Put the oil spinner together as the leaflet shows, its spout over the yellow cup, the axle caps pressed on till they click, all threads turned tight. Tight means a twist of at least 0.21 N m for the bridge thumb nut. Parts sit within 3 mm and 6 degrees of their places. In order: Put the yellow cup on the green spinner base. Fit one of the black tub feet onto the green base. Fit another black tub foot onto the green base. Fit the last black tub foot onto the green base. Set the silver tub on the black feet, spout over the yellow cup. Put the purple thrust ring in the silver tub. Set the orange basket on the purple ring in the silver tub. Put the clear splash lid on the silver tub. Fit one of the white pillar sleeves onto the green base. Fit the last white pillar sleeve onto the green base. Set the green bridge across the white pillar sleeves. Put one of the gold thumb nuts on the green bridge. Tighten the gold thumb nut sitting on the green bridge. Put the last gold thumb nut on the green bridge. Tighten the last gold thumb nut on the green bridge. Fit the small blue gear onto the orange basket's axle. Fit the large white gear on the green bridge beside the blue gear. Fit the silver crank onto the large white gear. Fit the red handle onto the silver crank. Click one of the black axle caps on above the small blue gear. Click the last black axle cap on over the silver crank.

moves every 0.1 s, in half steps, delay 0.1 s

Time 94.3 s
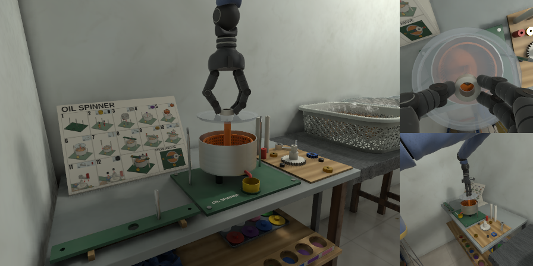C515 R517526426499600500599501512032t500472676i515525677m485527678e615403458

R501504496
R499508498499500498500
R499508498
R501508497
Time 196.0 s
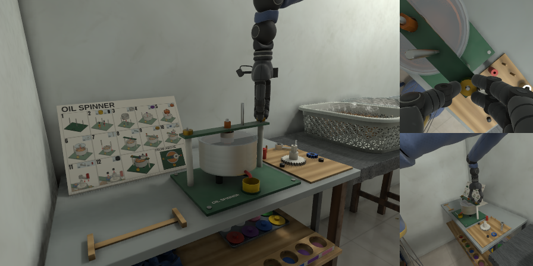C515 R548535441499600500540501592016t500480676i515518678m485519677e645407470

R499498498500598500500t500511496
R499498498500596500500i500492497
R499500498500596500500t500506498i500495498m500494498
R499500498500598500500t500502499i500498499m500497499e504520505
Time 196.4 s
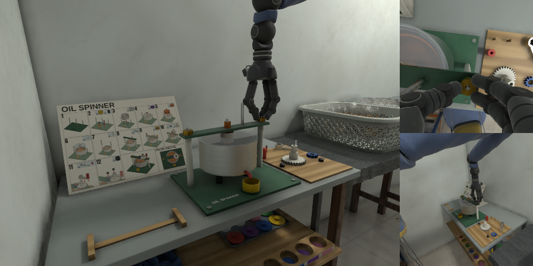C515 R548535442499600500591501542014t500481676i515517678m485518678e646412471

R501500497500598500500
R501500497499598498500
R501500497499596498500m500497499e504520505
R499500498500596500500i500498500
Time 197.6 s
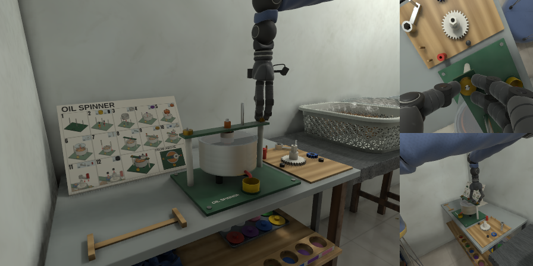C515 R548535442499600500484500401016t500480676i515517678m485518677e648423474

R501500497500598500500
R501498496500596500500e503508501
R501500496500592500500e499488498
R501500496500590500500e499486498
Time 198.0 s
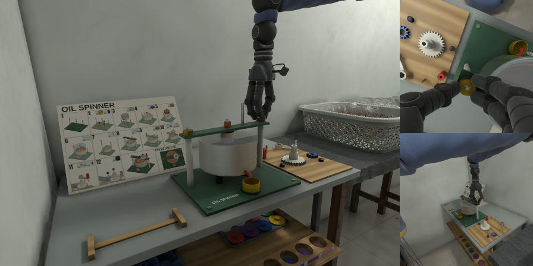C515 R549535442499600500422499437016t500479676i515517678m485518677e649425474

R501498496500592500500
R501500496500596500500
R499500496500598500500e503518503
R499498496500598500500
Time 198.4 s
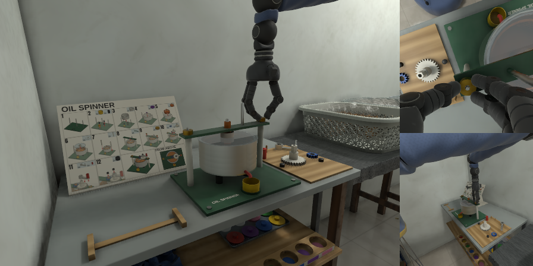C515 R549535442499600500400499501016t500480676i515517678m485518677e649425474

R501500496500592500500t500503499m500498499e503510501
R499500496500572500500t500501500i500499500m500499500e500498500
R499498496500546500500t500499500i500501500m500501500
R501496496500516500500t500498500i500502500m500502500
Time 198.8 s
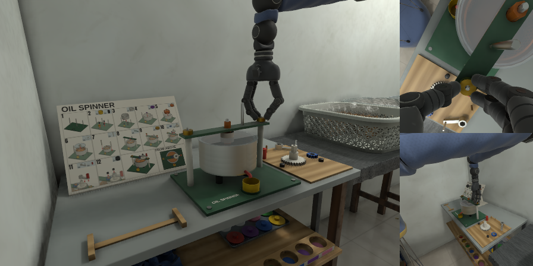C515 R549535442499600500421499561016t500480676i515517678m485518677e649425474

R501492497500490500500t500496500i500504500m500504500
R501492497500468500500t500496500i500504500e502494499
R501494497500452500500t500498500i500504500m500503500e502492499
R499496498500432500500t500499500i500504500m500502500
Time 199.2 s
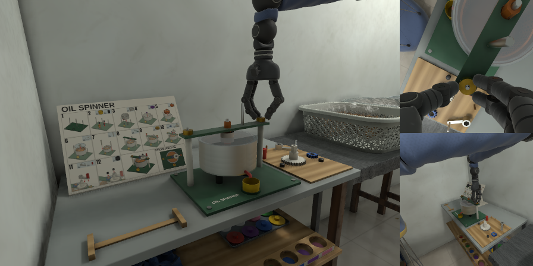C515 R549535442499600500419499559023t500476676i515520678m485521678e649424474

R499496498501414502500m500502500e501488497
R500498500501406502500t500499500
R502498499500404500500
R502496499502402499500e497486497
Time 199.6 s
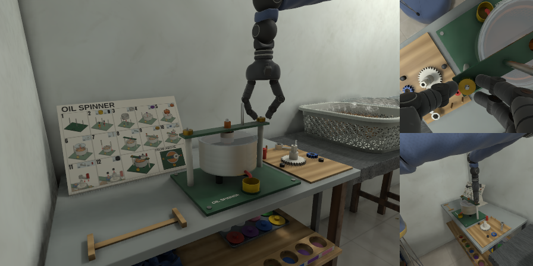C515 R549534442499600500400499495027t500475676i515524678m485524678e649421474

R499496498503402501500
R497496499501402502500e497488497
R499498498500402500500
R499496498502400499500e494484496
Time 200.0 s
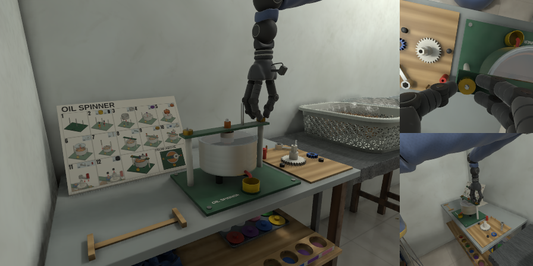C515 R549534442499600500429499430028t500474676i515524678m485524678e648417473

R497498497502400499500
R497496497500402500500e494484496
R499496496501402502500
R499496498501402502500e501486497
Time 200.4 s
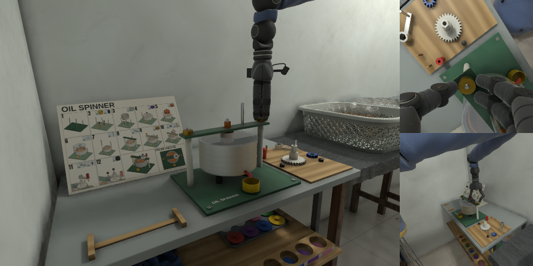C515 R548534442499600500486500401028t500474676i515524678m485524678e647414472

R501498497501402502500
R499496496501402502500e501486497
R499498496501404504500
R499496496502406506500e510488499
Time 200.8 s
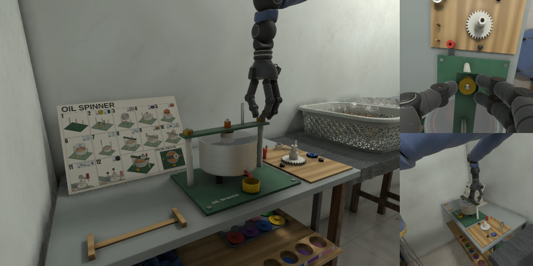C515 R548534442498600499563501422028t500474676i515524678m485524678e647410471

R501498496500406506500
R501496496501406508500e519488500
R501496496503406508500
R503496495503404509500
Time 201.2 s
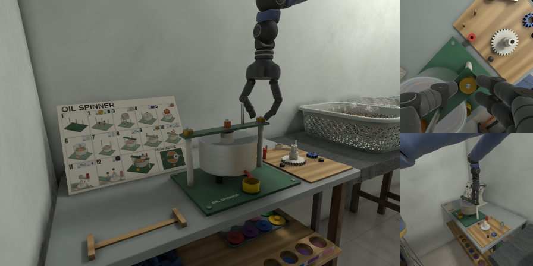C515 R548534442494600498596505472028t500474676i515524678m485524678e649408471

R501498496503404509500e515492499
R501498497506404506500
R501496496508404504500
R502498493509402501500e487480492
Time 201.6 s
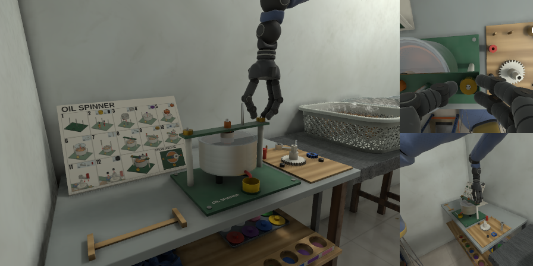C515 R548534442491600496590510542028t500474676i515524678m485524678e651404470

R501496496508402499500
R501496496509402497500
R501498496507402496500e470474485
R501496497507404496500t500501500i500498500m500499500
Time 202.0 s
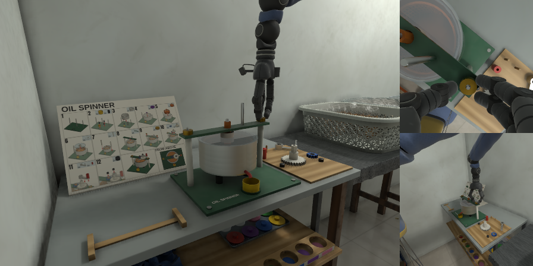C515 R548534441494600498539505592028t500474676i515524678m485524678e647399468

R501498497505422496500t500504500i500495500m500496500e482500496
R501504497505446496500e490526508
R501504497503472497500t500504500i500495500m500496500
Rt500504500i500495500m500496500
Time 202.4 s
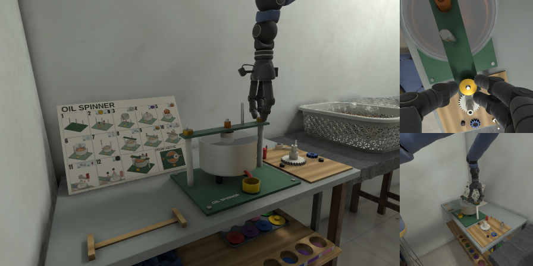C515 R548535441498600500483500598022t500477676i515521678m485521678e643397466

Rt500499500i500501500m500496500
R499498496500500500500m500496500
R499498496t500504499i500496498m500498499
Rt500508498i500492498m500495498
R499498496500506500500t500509498i500491498m500494498
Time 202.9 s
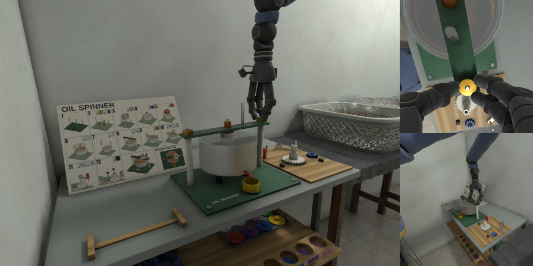C515 R548535441499600500478500598019t500478676i515520678m485519678e642398466

R499498496500516500500t500509497m500493498
R499498496500530500500t500509496i500492497m500492497
R499498496500544500500t500511496i500491497m500491497
R499498498500566500500t500511495i500490496m500490496
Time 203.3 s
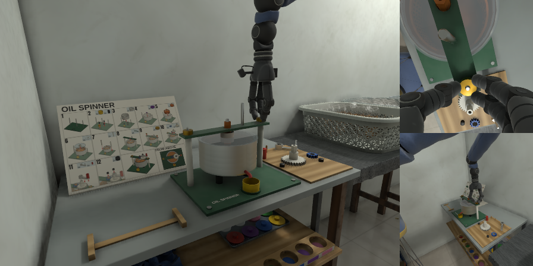C515 R548535441499600500490500599016t500480676i515518678m485519678e642399467

R499498498500586500500t500509497i500492498m500491497e507520508
R499498496500596500500t500505498i500495498m500495498
R499498496500598500500t500502499i500498499m500497499
R499500498500598500500e505528509
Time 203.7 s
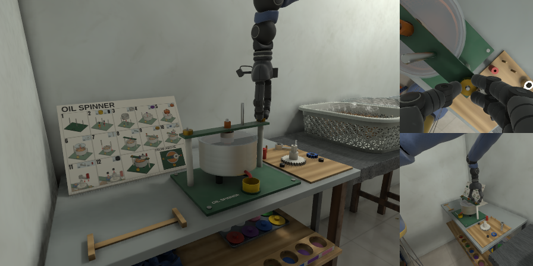C515 R548535441499600500546501589014t500481675i515517678m485518678e643402468

R499500498500598500500
R499498498500598500500
R499500498500598500500t500502500m500497499e505526509
R499500498499598498500
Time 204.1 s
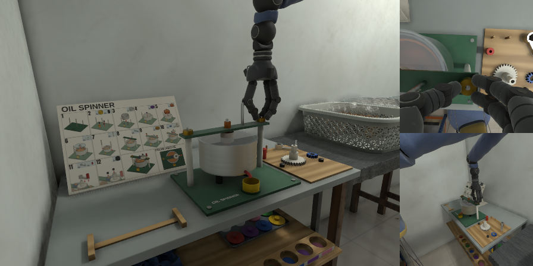C515 R548535442498600500594501535015t500480675i515518678m485518678e645408470

R499498498499598498500e504522507
R501500497500598500500
R501500497500598500500e506522506
R501500497500600500500
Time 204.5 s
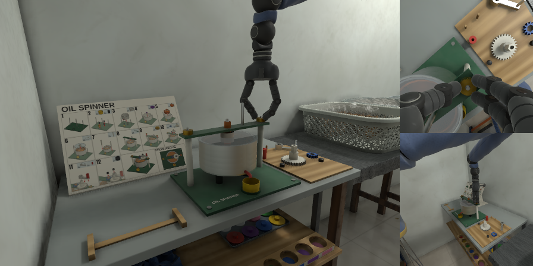C515 R548535442499600500593501464015t500480676i515518677m485518677e646412471

R501500497500600500500
R501500497500598500500e504522505
R501500497499598498500
R501500496499598498500
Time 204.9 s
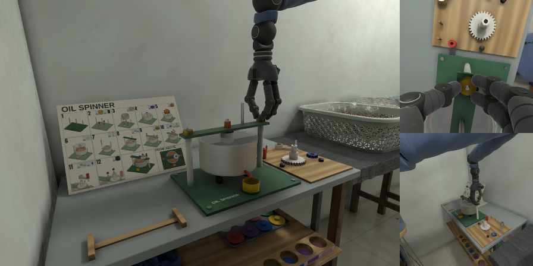C515 R548535443498600500545501411015t500480676i515517677m485518677e647416472

R501500496500598500500e504524505
R501500497500598500500
R501500497500598500500e506518504
R501500496500598500500
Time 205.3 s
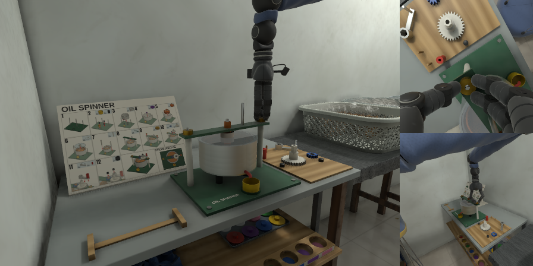C515 R548535443499600500465500406015t500480676i515517677m485518677e648420474

R501500496500598500500e506518504
R501500496498598501500
R501500496498600501500e508518504
R501500496500600500500
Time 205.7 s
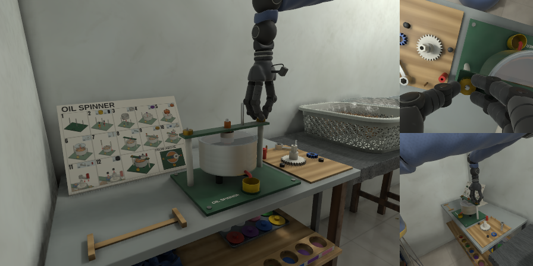C515 R549535442499600500416499446015t500480676i515517677m485517677e649423474

R500500494500598500500
R500500494500596500500e506520504
R501500496500594500500e500498500
R500500494500590500500t500503499i500499500m500499500e497480497
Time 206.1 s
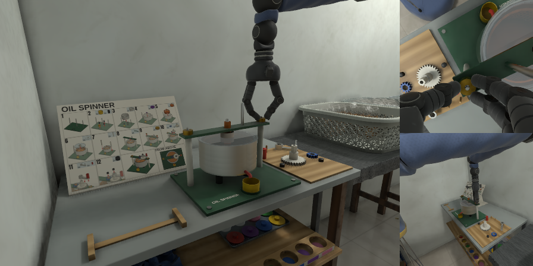C515 R549535442499600500401499515015t500480676i515517677m485517677e649426475

R500500494500572500500t500501500m500499500e494478496
R499500496498550501500t500499500i500501500m500501500e501484497
R499498496t500498500i500502500m500502500
R501494497500496500500t500496500i500504500m500503500
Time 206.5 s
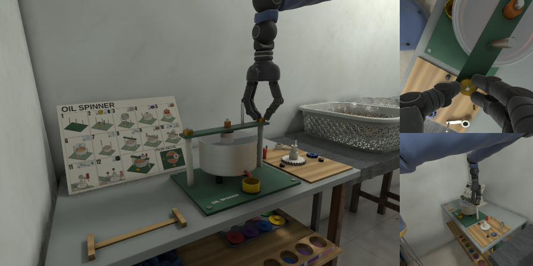C515 R549535442499600500423499564016t500479676i515517677m485518677e648421474

R501492497500472500500t500496500i500504500m500504500
R501494497500456500500i500504500
R501496497500434500500i500503500m500503500
R499498498502414499500i500503500e497490499
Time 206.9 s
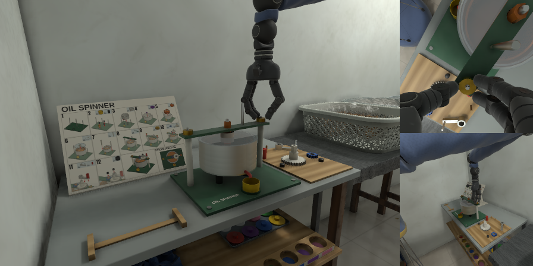C515 R549535442499600500414499551024t500475676i515521677m485522677e649420474

R499498498503404501500i500502501m500502501
R499496498500402500500e497486497
R500496500500400500500i500501501
R500496500501400502500t500499500e498480494
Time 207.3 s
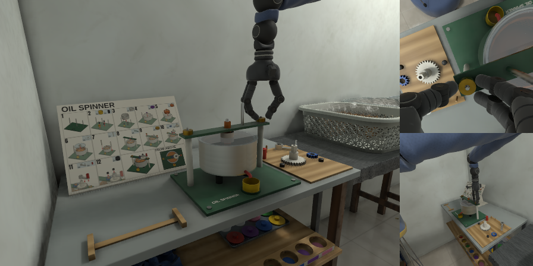C515 R549535442499600500401499486027t500475676i515524678m485524678e648417473

R501498497502402499500
R499496498502402499500
R497498497500402500500e497486497
R499498498500402500500
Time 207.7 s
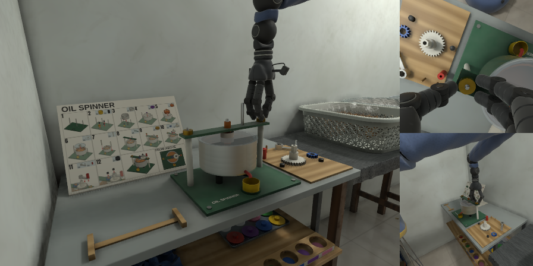C515 R548535442499600500443499418028t500474676i515524678m485524678e647412472

R499496498501402502500
R497496499501400502500e499484496
R499498498501400502500
R499496496501402502500
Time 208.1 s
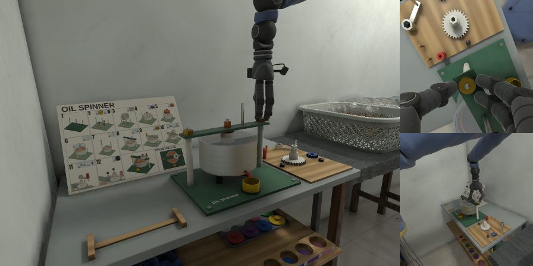C515 R548535443498600500514500401028t500474676i515524678m485524678e646408470

R501496496501402502500e498484494
R499496496501402504500
R498498494502402506500e508486497
R501496496503404508500
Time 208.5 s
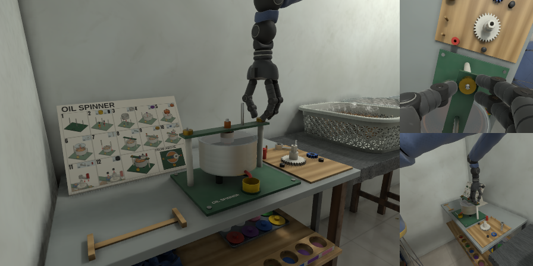C515 R548535442497600499576502435028t500474676i515524678m485524678e646404469

R501496496501404508500e517490501
R501498497501404508500
R501496497503404509500e514488498
R501496496505402509500
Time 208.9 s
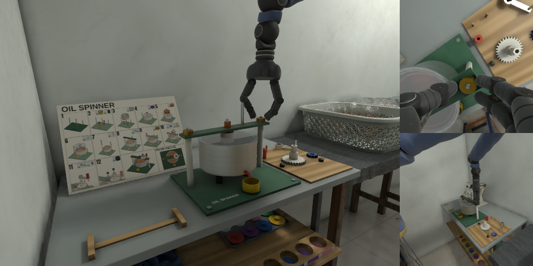C515 R548535442493600497600506493028t500474676i515524678m485524678e648402469

R500496494506402506500
R501498496508402504500e491480492
R501498496509402501500
R503496495510402499500
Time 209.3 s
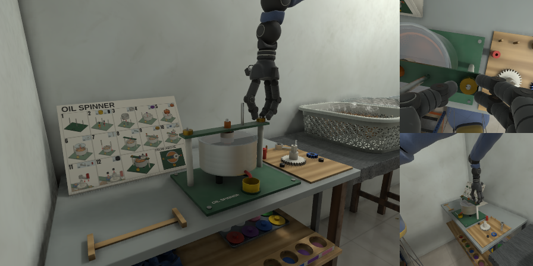C515 R548535442491600496579509561028t500474676i515524678m485524678e649397468

R501496496509402497500e469472483
R501496496507402496500
R501498496507404496500t500502501i500496500m500496500
R501500497505424496500t500504501i500494500m500495500e484504497
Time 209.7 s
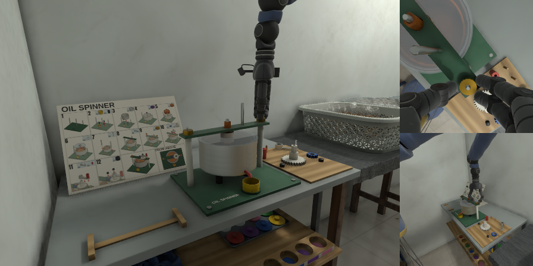C515 R548535441496600498518503598028t500474676i515524678m485524678e642391464

R501504497503450495500t500504500m500495500e496534512
R501504497501474497500t500506500i500494500m500494500
Rt500506500i500499500m500499500
Rt500501500i500499500m500499500
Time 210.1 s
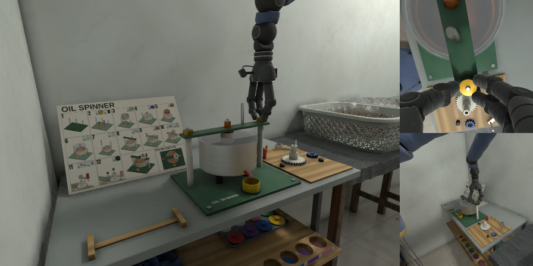C515 R548536441499600500477500597019t500478677i515519678m485519678e641393464

Rt500505497i500496498m500496498
Rt500510495i500491496m500491496
R499498498500508500500t500513494i500488495m500488495
R499498498500516500500i500489496m500489496
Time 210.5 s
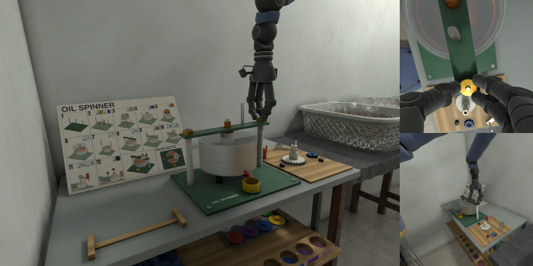C515 R548536441498600500476500597016t500480676i515518678m485519678e640393464

R499498496500530500500e506528513
R499498496500546500500t500508497i500494498m500493498e514552523
R499498498500568500500t500503500i500497500m500495499
R499500498500588500500t500500501i500499500m500496499
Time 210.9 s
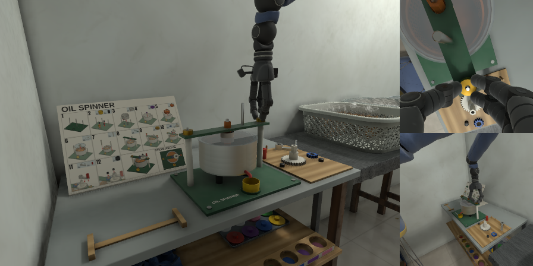C515 R548535441498600500498500600012t500483675i515515677m485518677e642398466

R499502496499598498500
R499502496499600498500
R499502496500600500500
R499502498500598500500e504524507
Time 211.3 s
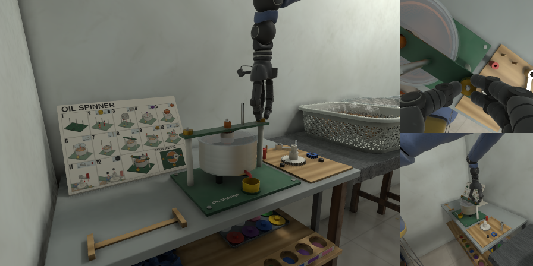C515 R548535442499600500561501579013t500482676i515516677m485518678e644405469

R501502497499598498500
R501502496499598498500t500502499i500499500
R499502496500596500500e499518504
R501502497500594500500e498504501
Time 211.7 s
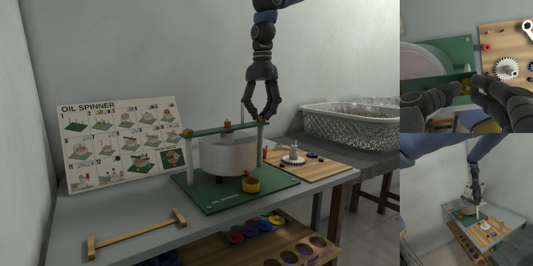C515 R548535442499600500598501518013t500481676i515516677m485518678e645409471

R501502496500594500500
R501502496500596500500
R501502497499600498500e504524507
R501502497499600498500
